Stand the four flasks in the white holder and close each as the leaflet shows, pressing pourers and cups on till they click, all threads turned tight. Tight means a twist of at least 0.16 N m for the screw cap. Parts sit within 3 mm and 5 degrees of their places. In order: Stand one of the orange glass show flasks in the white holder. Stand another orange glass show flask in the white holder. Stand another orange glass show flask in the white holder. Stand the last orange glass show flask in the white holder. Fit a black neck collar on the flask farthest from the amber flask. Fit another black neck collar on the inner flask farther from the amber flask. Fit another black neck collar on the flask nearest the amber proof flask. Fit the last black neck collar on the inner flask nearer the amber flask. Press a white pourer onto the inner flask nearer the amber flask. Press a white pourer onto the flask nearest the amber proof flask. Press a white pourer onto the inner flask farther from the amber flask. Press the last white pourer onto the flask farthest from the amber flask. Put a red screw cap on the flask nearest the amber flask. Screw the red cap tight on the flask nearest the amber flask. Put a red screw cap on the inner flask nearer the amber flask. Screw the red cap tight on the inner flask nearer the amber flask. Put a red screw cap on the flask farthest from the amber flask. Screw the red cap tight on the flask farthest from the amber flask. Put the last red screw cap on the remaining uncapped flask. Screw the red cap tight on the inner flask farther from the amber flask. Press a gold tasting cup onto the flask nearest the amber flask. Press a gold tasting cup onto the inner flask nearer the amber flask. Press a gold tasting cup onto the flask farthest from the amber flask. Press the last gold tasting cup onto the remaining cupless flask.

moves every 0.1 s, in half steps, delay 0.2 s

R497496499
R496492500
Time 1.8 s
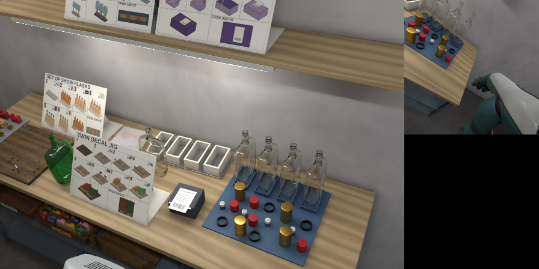C540 R551760382500600500554500584096t515488623i521606624m504606625r487607622l472604602e535778316

R496482500e497488495
R495468498502500499500e495474494
R496454496e492462488
R492438493504500498500e494452492
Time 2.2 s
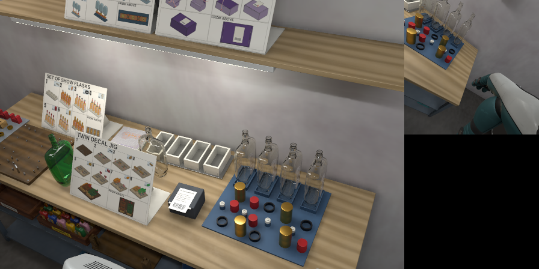C540 R551758382500600500554500584096t515488623i521606624m504606625r487607622l472604602e535777317

R490416489506500495500e496440496
R488410486506500495500e496436491
R487414487504500496500e496436487
R488426490504500498500e495440485
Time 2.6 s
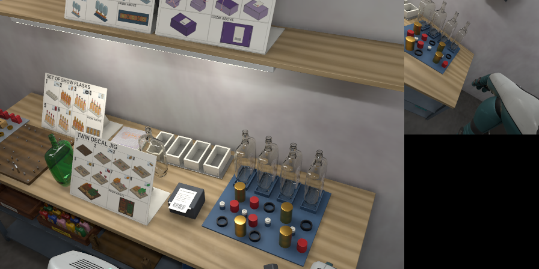C540 R550745380502600504554496584096t515488623i521606624m504606625r487607622l472604602e534768316

R491426491504500498500e495440485
R491428491503500496500e495442485
R491428491503500496500e495442485
R489428492503500496500e496442484
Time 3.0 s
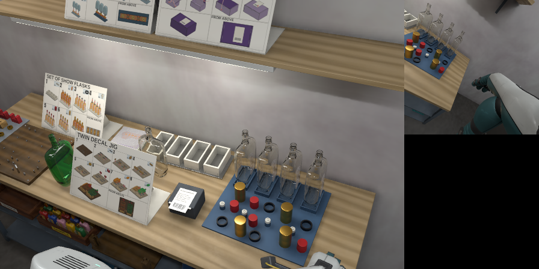C540 R549730377504600507554492584096t515488623i521606624m504606625r487607622l472604602e533755315

R489432492504500498500e496442484
R490432494e496444484
R492434493502500499500e496444484
R492430493503502496500e496442484
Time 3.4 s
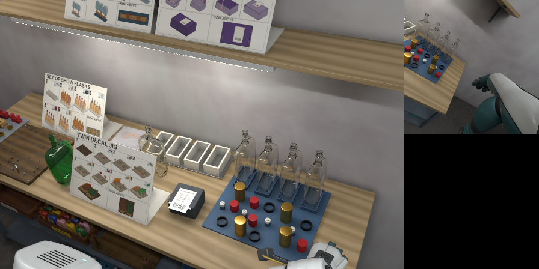C540 R547716375506599510553489584096t515488623i521606624m504606625r487607622l472604602e532744314

R492432493e496442484
R491438495501500497500e496446484
R492450497e497450479
R496462500500500500500e497458475
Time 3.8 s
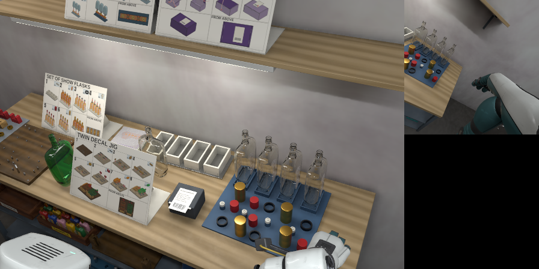C540 R546703373507599512553486583096t515488623i521606624m504606625r487607622l472604602e531732313

R496478502
hold
hold
hold
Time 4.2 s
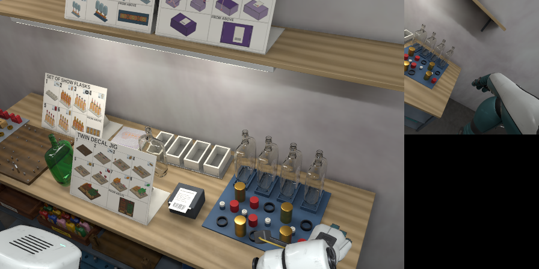C540 R546698373507599512553486583096t515488623i521606624m504606625r487607622l472604602e531724311

hold
hold
B501501501
B504504506
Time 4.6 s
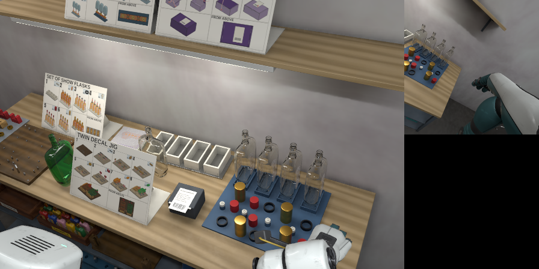C540 R546698373507599512553486583096t515488623i521606624m504606625r487607622l472604602e531725312

B509509514
B516516524
B523522533
B529529542
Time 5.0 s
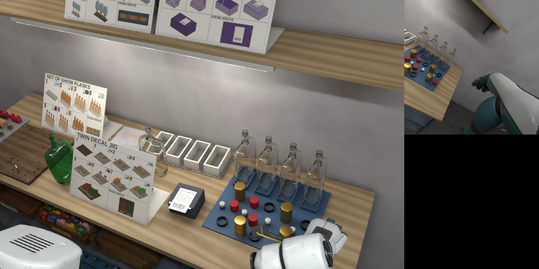C540 R543698382507599513550485585096t515488623i521606624m504606625r487607622l472604602e531725322

B534534549
B538540557
R497494503 B540543561
B544546566
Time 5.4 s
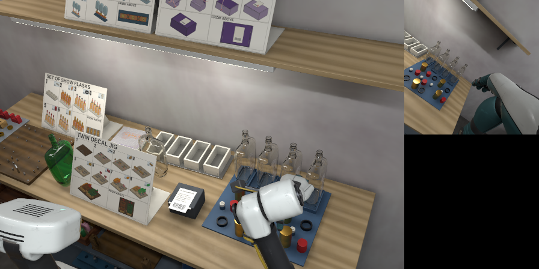C540 R533698416505599514539485591096t515488623i521606624m504606625r487607622l472604602e528725349

B546548569
B547550572
B546550571
B546550571
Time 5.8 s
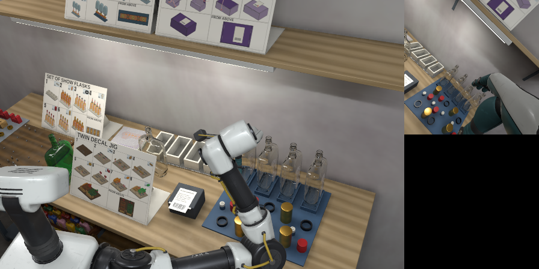C540 R503698472502599514518486597096t515488623i521606624m504606625r487607622l472604602e512725409

B544547567
B542545564
B539541559
B535536553
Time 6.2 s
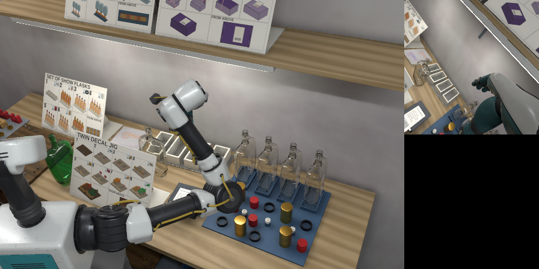C540 R470698511500599514500486599096t515488623i521606624m504606625r487607622l472604602e494725445

B530530545
B525526537
B519519528
B513512519
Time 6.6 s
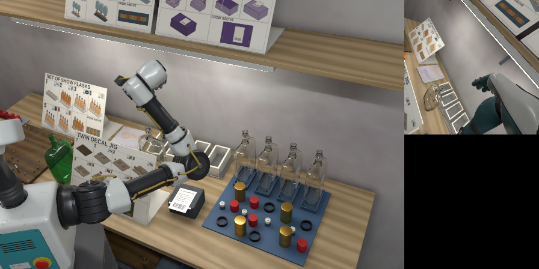C540 R438698538498599514485486598096t515488623i521606624m504606625r487607622l472604602e471724478

B507506510
hold
hold
hold
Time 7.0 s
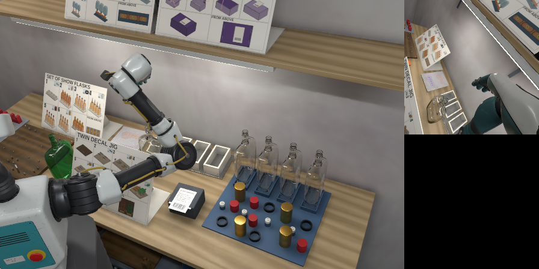C540 R427697546497599514480486597096t515488623i521606624m504606625r487607622l472604602e461724490

hold
hold
R494496500 E496501
E479504
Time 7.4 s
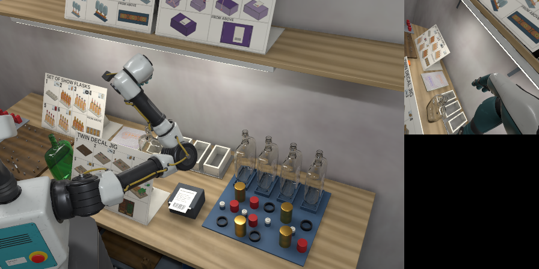C540 R427698545497599514480486597096t515488623i521606624m504606625r487607622l472604602e459725491

E450511
E415518
E385524
E365528
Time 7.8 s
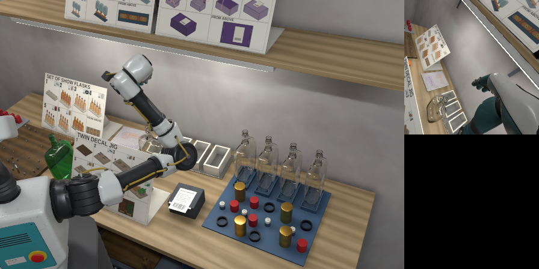C540 R427698545497599514480486597096t515488623i521606624m504606625r487607622l472604602e460725490

E360529
R496494501 E367528
E388524
E419517
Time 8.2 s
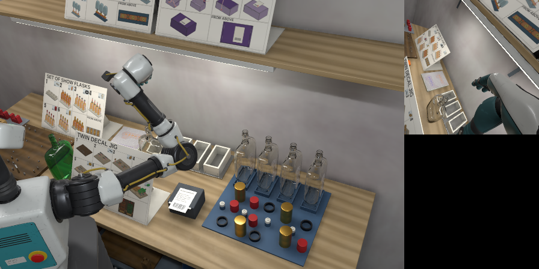C540 R427698545497599514480486597096t515488623i521606624m504606625r487607622l472604602e460725490

hold
hold
hold
hold
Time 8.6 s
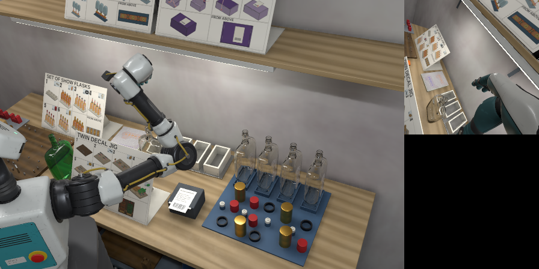C540 R428698545497599514480486597096t515488623i521606624m504606625r487607622l472604602e459725491

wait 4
Ri501500500r500495501
Rm501500500r500472499l501485506
Ri502500500m502500500r501440477l505454502
Rr502442452l507437477
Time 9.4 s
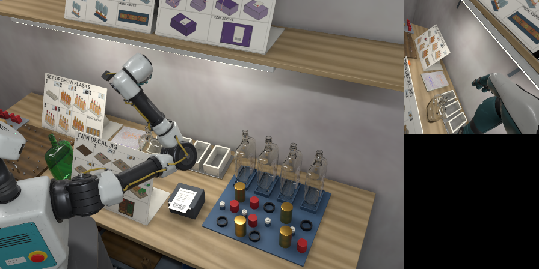C540 R427698545497599514480486597096t515488623i522605624m504606625r487597623l472601604e459725491

Rr505467448l506453454
Rr503492469l504482458
Rr500499492
Rr500500498l501500496
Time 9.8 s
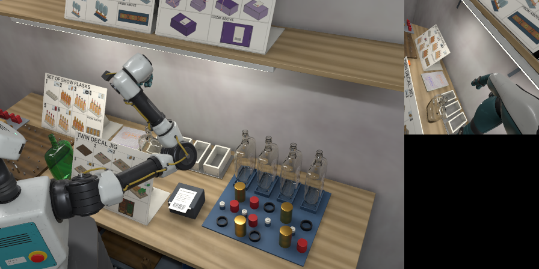C540 R427698545497599514480486597096t515488623i523606624m506606625r490540570l478538567e459725491

R497498500r499501497l501500497
R502506506499504501500
R513522518496514504500l500500499
R525542531493524504500l500501500
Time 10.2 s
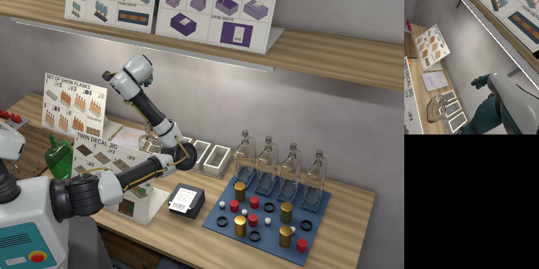C540 R428698545497599514480486597096t515488623i523606624m506606625r490540567l479538561e460725491

R537562542490532504500
R547580547487538503500
R556590542487542501500
R557592535489542496500
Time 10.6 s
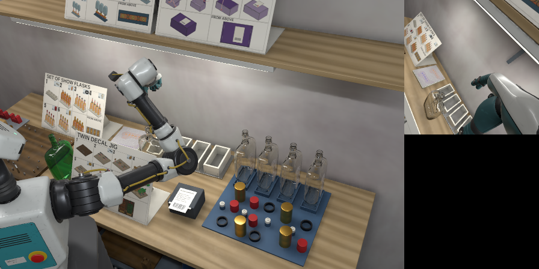C540 R434708552496600509498491600096t515488623i523606624m506606625r490541566l479539560e460729488

R555584523490536495500
R543566513493528495500
R531542505495520494500
R511518501
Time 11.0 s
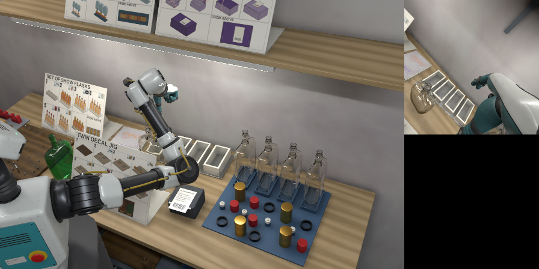C540 R445727558498600501524499597096t515488623i523606624m506606625r490541566l479539560e460737484

R500502500
hold
hold
hold
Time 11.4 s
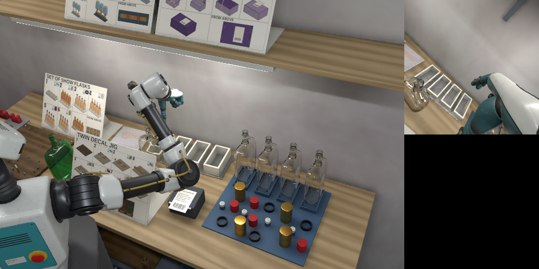C540 R449731559500600500530500595096t515488623i523606624m506606625r490541566l479539560e461739482

hold
hold
R494492500
R493492498
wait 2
R497496500
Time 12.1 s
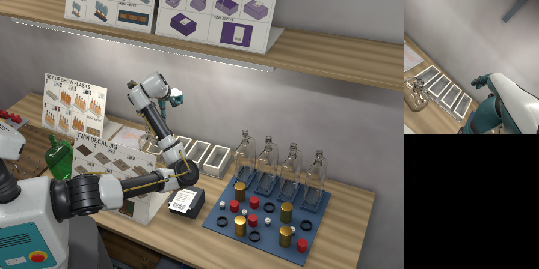C540 R448730559500600500530500595096t515488623i523606624m506606625r490541566l479539560e460739483

hold
R506498500500502500500t500510501i500486501m500489500
R524502503500508500500t500512501i500485501m500488500
R549508507500514500500t500513501i501487500m500488500
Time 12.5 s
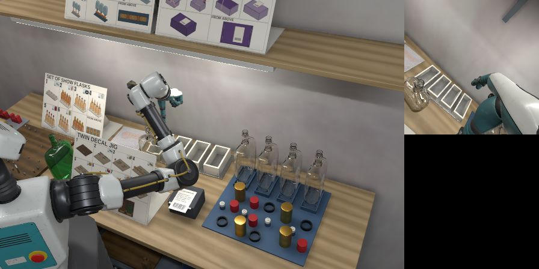C540 R448730559500600500530500595096t515488623i523605624m506606625r490541566l479539560e460740483

R576512513500520500500t500512500i501489500m500488500
R594516513501524499500t500513500i500488500m500488500
R601520512501526499500t500512500i500488500m500488500
R604522509501524499500t500511500i500495500m500489500
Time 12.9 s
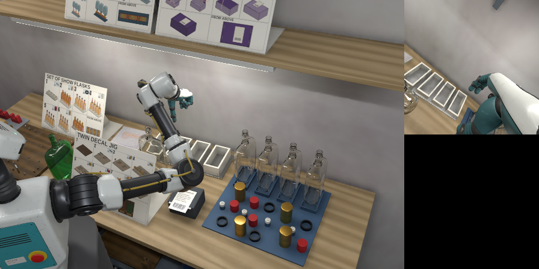C540 R463734561500600499542501591063t515507624i524583626m506587625r490541566l479539560e467734476

R607522507500524500500t500503500i500496500m500495500
R608522501501524499500t500502500m500496500
R605526498501522499500t500499500i500499500m500499500
R604526491501522499500t500508499i500496499m500495499r500500499l500500499
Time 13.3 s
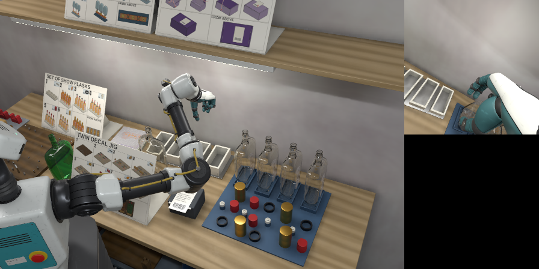C540 R482738563499600499555501583047t515515624i524577625m506578625r490541566l479539560e471728471

R606528487501520499500t500503500i500499500m501499500r500499500
R605528482501520499500t500508499i500496500m500496499r500500499
R599530479500518500500t500499500i500501500m500501500r500500501
R581526479500514500500t500498500l500500501
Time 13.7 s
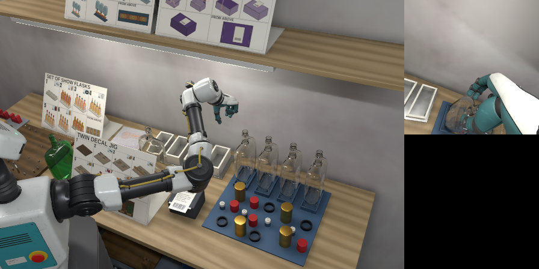C540 R504744561500600500567500574039t515520624i524574625m506574625r490540566l479539559e474722466

R555520484500510497500
R532508488500506497500
R513502491
R505500493
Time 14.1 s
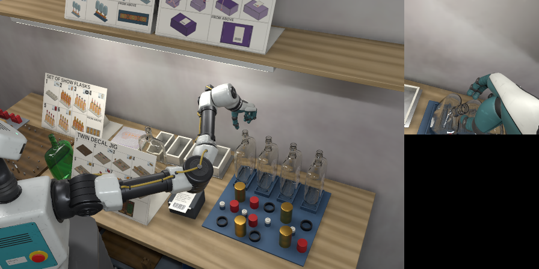C540 R520750558500600500574500568041t515519624i524575625m506575625r490540566l478539560e473724468

hold
hold
hold
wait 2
R495498494
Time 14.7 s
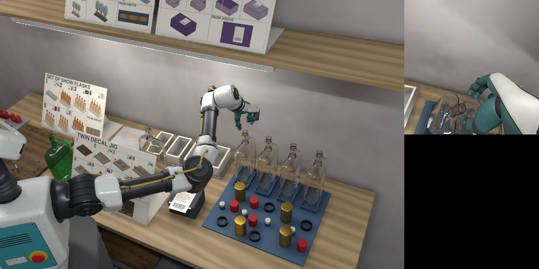C540 R521750557500600500574500568041t515519624i524575625m506575625r490540566l478539560e473724468

hold
hold
hold
R497514497
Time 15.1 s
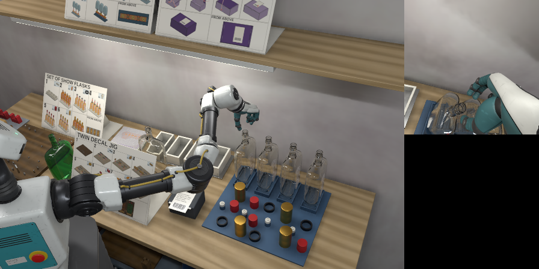C540 R521750557500600500574500568041t515519624i524575625m506575625r490540566l478539560e474723467

R499532496
R499550496
R498556494
R496550496
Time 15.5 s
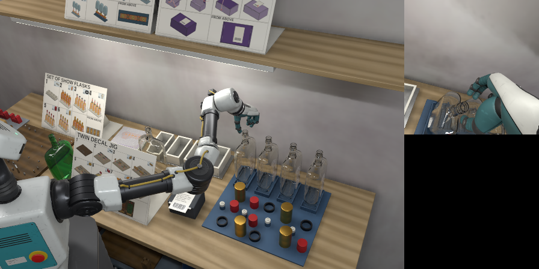C540 R521755557500600500574500568041t515519624i524575625m506575625r490540566l478539560e475723465

R496534496
R496516496
R496504496
hold
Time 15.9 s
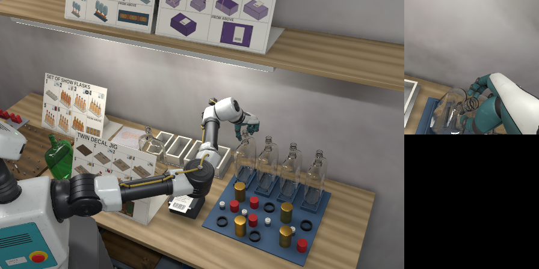C540 R521764557500600500574500568041t515519624i524575625m506575625r490540566l478539560e475724464

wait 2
Rt500505500i500496500m500496500
hold
Ri500496500m500496500
Rt500503500i500496500m500496500
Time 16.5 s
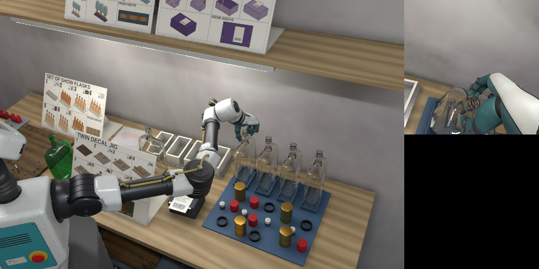C540 R521765557500600500574500568040t515519624i524574625m506574625r490540566l478539560e475725463

Rt500503500m500496500
Rt500503500i500496500m500496500
Rt500503500i500496500m500496500
Rt500503500m500496500
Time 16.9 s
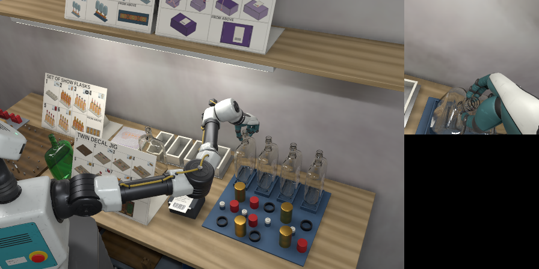C540 R521765557500600500574500568028t515525624i524568625m506568625r490540566l478539560e475725463

Rt500504500i500496500m500496500
Ri500496500m500496500
Rt500504500i500501500m500501500
Rt500505499i499498499m500498499r500500499l501500499
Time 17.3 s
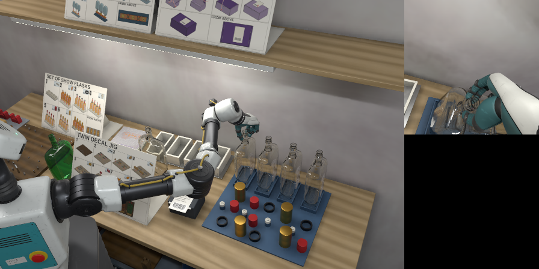C540 R521765557500600500574500568021t515528624i524565625m506564625r490540566l478539560e475725463

Rt501515496i499493498m500493497r500500497l501500498
Rt502524491i498487496m500487495l501500497
Rt503525490i498486496m499486494r500500497
R497494497t503526489i498486495m499486494r500500497l501500497
R497488497t503526490r500500497
R495484497r500500497l500500498
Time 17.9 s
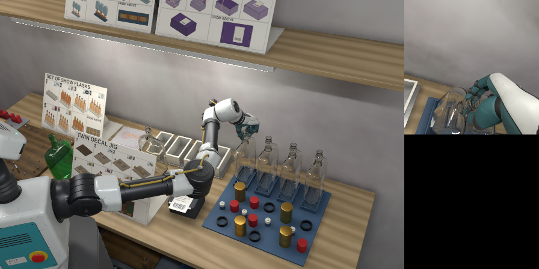C540 R521765557500600500574500568017t515531624i524563625m506563625r490540563l479539557e475725463

R492474499r500500497l500500498
R486464502
R480458507r500501497l500501498
R474450515501498499500
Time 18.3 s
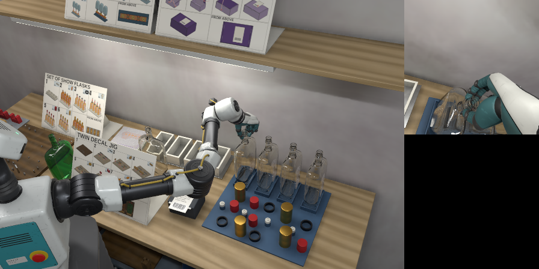C540 R520763558499600500574501568016t516531624i524563625m505562625r490540560l479540554e474726465

R463452525500496500500
R454454535500496500500t502526490r500501499l500501498
R445458546500496500500
R437460556500496497500
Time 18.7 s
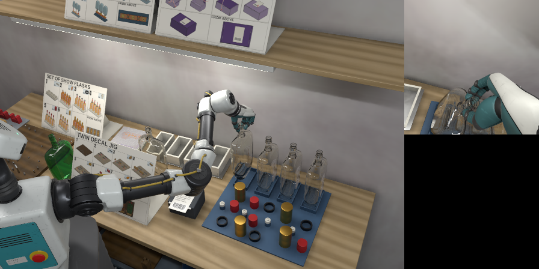C540 R516756561500600500573500568016t516531624i524563625m505562625r490541557l478541552e470731471

R428464564501496499500r499501499
R422470569500496500500
R419474572
R415478576
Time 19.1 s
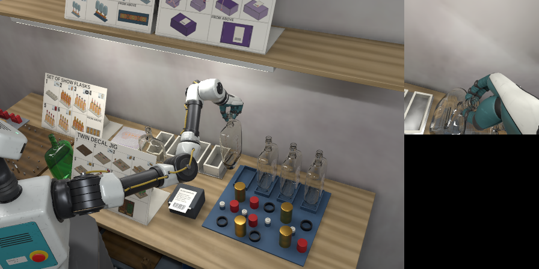C540 R505750573500600500571500570016t516531624i524563625m505562625r490542556l478541551e457737489

R413482574
R412484570
R408486565
R406486562
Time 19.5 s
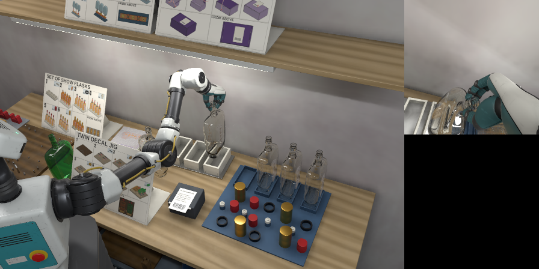C540 R486747590499600499570501571016t516531624i524563625m505562625r490542556l478541551e435732508

R402488555
R398490550
R397492543
R394492537501498499500
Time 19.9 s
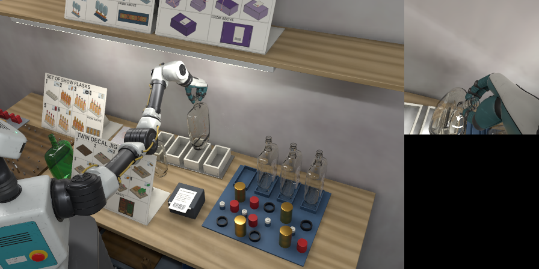C540 R470747602499600499570501571016t516531624i524563625m505562625r490542556l478541551e423726515

R396492530
R396492525
R402492520500498500500
R414492515500496500500
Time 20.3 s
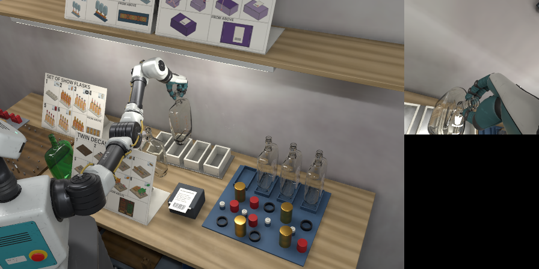C540 R449747611500600500570500572016t516531624i524563625m505562625r490542556l478541551e410722519

R427492508
R440492505501498501500
R452492503501498501500
R465492499
